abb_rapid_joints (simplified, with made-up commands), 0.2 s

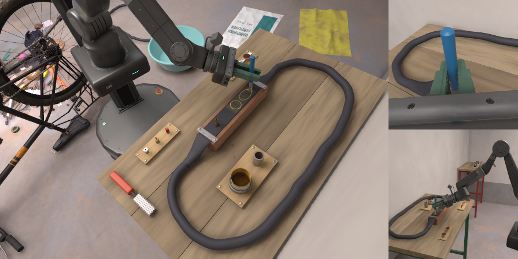R joints -13 41 90 121 34 44, 643 284 921, 69 66 -31, 69 -73 -1, 12. Torso joints 365. Camera 995 -108 1462, -48 23 -84, 57 82 -11
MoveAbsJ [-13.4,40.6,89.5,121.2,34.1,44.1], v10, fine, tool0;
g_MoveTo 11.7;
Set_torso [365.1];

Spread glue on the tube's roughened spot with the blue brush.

MoveAbsJ [-12.5,40.6,89.4,119.9,34.8,45.0], v40, fine, tool0;
g_MoveTo 0.2;
